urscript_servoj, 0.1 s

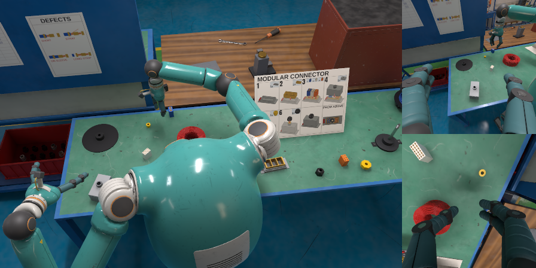R joints 86 26 -58 77 77 -101 63, 501 -13 141, 0 -1 -100, 100 3 0, 38, tips 0 -28 146, 12 27 146, -12 27 146. L joints -26 39 100 143 -53 88 -108, 164 393 353, 83 -38 -40, -46 -88 -13, 126, tips 0 75 145, 12 -74 147, -12 -74 147. Torso joints 481. Base. Camera -519 172 1221, 59 -22 -78, -37 -93 -2
servoj([1.5008, 0.4608, -1.0044, 1.3481, 1.3488, -1.7609, 1.0977]) # right
rq_move(178) # right
set_thumb([0.000, -0.028, 0.146]) # right
set_index([0.012, 0.027, 0.146]) # right
set_middle([-0.012, 0.027, 0.146]) # right
servoj([-0.4475, 0.6821, 1.7488, 2.4890, -0.9178, 1.5432, -1.8845]) # left
rq_move(0) # left
set_thumb([0.000, 0.075, 0.145]) # left
set_index([0.012, -0.074, 0.147]) # left
set_middle([-0.012, -0.074, 0.147]) # left
set_torso([0.481])
set_base([0.000, 0.000, 0.0000])

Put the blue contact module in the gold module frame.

servoj([1.5039, 0.4647, -1.0012, 1.3415, 1.3506, -1.7634, 1.0972]) # right
rq_move(167) # right
set_thumb([0.000, -0.033, 0.146]) # right
set_index([0.012, 0.031, 0.146]) # right
set_middle([-0.012, 0.031, 0.146]) # right
servoj([-0.4483, 0.7001, 1.7452, 2.4772, -0.9084, 1.5476, -1.8887]) # left
set_thumb([0.000, 0.070, 0.145]) # left
set_index([0.012, -0.069, 0.147]) # left
set_middle([-0.012, -0.069, 0.147]) # left
